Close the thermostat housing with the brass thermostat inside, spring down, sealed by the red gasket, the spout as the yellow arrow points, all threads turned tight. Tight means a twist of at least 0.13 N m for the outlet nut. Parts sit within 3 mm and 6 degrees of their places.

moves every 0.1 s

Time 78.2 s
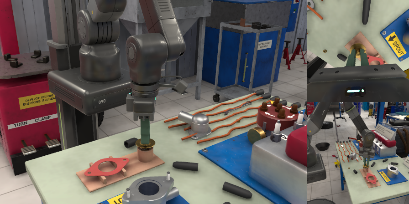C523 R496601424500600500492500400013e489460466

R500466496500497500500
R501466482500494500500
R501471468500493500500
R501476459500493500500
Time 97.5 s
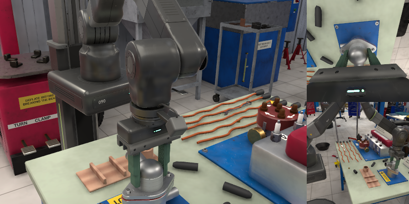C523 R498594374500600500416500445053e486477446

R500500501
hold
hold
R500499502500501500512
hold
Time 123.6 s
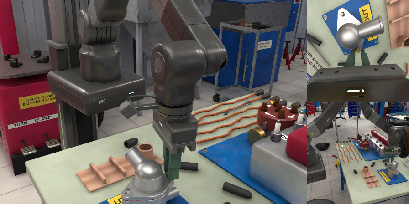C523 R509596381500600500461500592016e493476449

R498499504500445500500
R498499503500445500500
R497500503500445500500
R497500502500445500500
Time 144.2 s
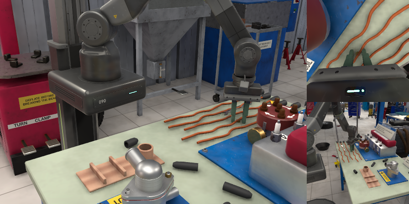C523 R572615478500600500402500519024e535476504

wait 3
R499499500500500500497
R499499500500500500497
R498499500500500500497
R498499500500500499497
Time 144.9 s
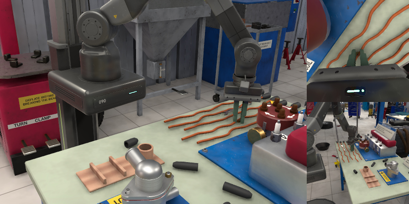C523 R572615478500600500402500519012e535476504

R499499500500500499505
R499499500
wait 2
R499492500
R499484500
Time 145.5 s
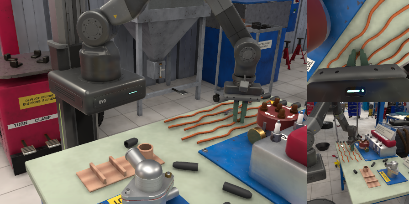C523 R572615478500600500402500519012e534475504

R498471500
R498460499500499500500
R497451497500498500500
R495448495500498501500
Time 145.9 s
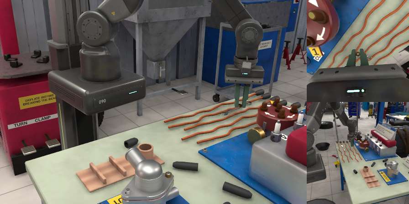C523 R571598478501600500402501517012e524464506

R493448492500498501500
R491449488500498500500
R486452483500497500500
R481456477
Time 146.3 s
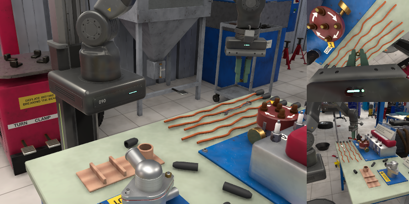C523 R568578474500600500401501514012e509453507

R477465469500498500500
R473475463500497500500
R470488460
R469497458500498500500
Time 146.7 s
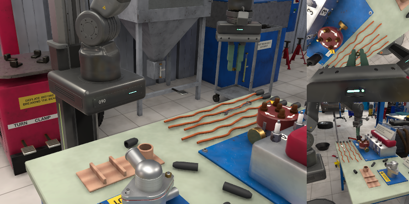C523 R556565457501600500401501510012e498449502

R468503458500498500500
R468505458500498501500
R468505458499498501500
R468505457499497500500
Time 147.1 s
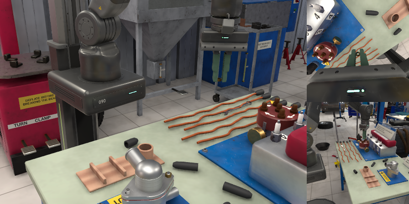C523 R542566439500600500400500507012e495450493

R468504457
R468505458500498500500
R468505458500498500500
R468504458499498500500
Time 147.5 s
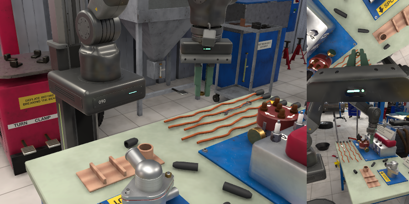C523 R528569420501600501400501504012e492452482

R468505458499498501500
R468505459499497501500
R469505458
R469504458500498500500
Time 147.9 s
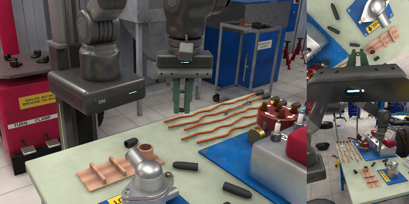C523 R513571401500600500400500500012e488457470

R468504458500498500500
R468505459499498500500
R469507459499497500500
R469508459
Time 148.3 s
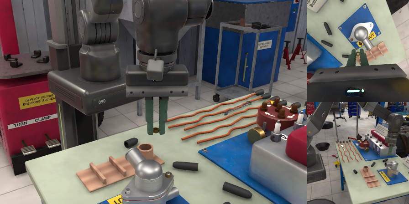C523 R499574382500600500400500496012e483464458

R470512460500498500500
R473517464
R482527477
R492534490
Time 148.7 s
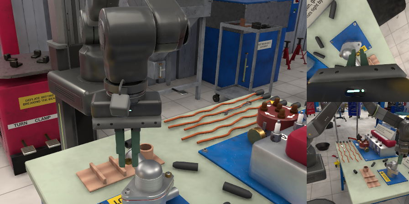C523 R488582367501600501400501494012e479475445

R498529498
R500519501
R500508502499500500500
R500502502
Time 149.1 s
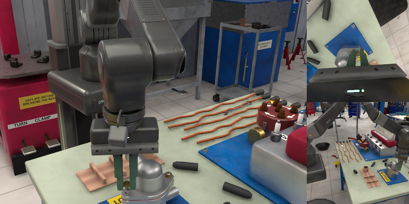C523 R487592366500600500400500494012e480479441

hold
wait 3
R501499502
R502499503
hold
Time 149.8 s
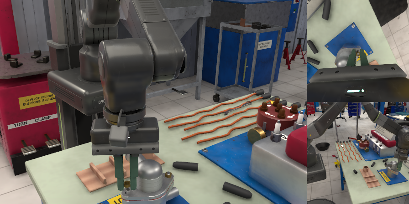C523 R487592367500600500400500494012e481479442

hold
hold
R500503501
R500506501
R500508501
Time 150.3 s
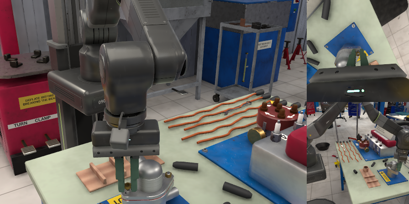C523 R488594367500600500400500494012e481480441

R500507501
R500504501
hold
hold
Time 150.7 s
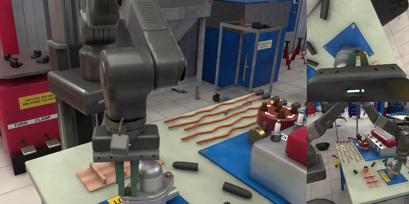C523 R488596366500600500400500494012e481481440

R499500502500523500500
R497500502500546500500
R497500503500555500500
R497500503500555501500
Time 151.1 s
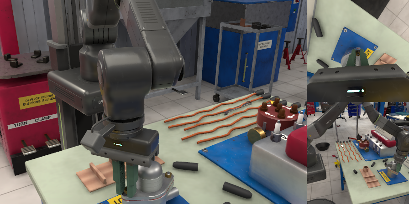C523 R487596367500600500412500548012e481481440

R498500504500555500500
R498500504500555500500
R499500504500555501500
R499500505500555500500
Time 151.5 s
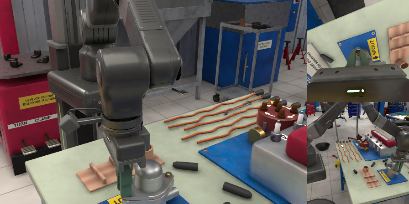C523 R486596368500600500477500597012e480480441

R500500505500555500500
R500500504500551500510
R500500503500532500505
R500500502
